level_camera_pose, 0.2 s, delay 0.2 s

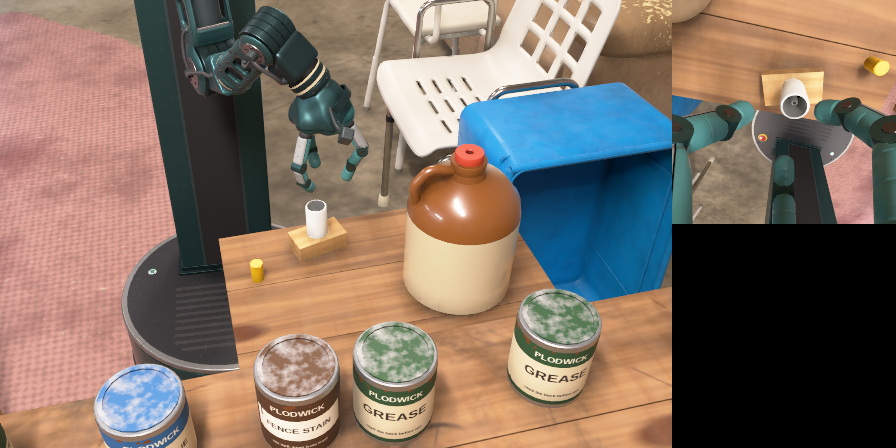R -34 680 949, 0 100 0, -99 0 10, 55, tips 0 -36 152, 32 18 153, -31 18 152. Camera 1521, -1 64 77, 100 2 0
R491670487500600500401500510055t500500500i500500500m500500500

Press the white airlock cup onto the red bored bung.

R488678489500600500401500510055t500499500
